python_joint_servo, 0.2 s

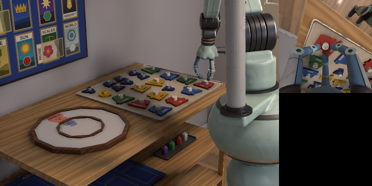R joints 46 49 96 7 32 -141, 360 -384 50, 0 0 -100, 1 100 0, 32, tips 0 -24 146, 20 12 147, -20 12 147. Torso joints 310. Base. Camera -551 1220 707, 58 -72 -37, -78 -63 -1
arm.servo_j([0.795, 0.856, 1.670, 0.128, 0.554, -2.467])
arm.gripper.move(0.032)
arm.move_thumb(0.000, -0.024, 0.146)
arm.move_index(0.020, 0.012, 0.147)
arm.move_middle(-0.020, 0.012, 0.147)
torso.move(0.310)
base.move(0.000, 0.000, 0.000)

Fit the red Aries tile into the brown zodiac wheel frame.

arm.servo_j([0.795, 0.895, 1.662, 0.140, 0.522, -2.477])
arm.move_thumb(0.000, -0.025, 0.147)
arm.move_index(0.021, 0.012, 0.147)
arm.move_middle(-0.021, 0.012, 0.147)
